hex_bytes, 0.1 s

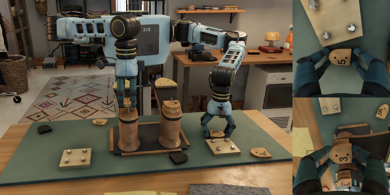R -59 303 740, 0 100 0, -3 0 100, 46, tips 19 -30 131, 19 32 131, -19 34 131, -19 -31 131. L 262 477 835, 0 100 0, -99 0 16, 58, tips 18 37 131, 19 -37 131, -19 -37 131, -19 36 131. Base. Camera 1383, 0 37 93, 100 0 0

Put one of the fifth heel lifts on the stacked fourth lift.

800800800800800800B8D8008008008008008008008008008008008007FF8057FF808800800AEA8007B18008008497FF8008497FF8007B5800800800800
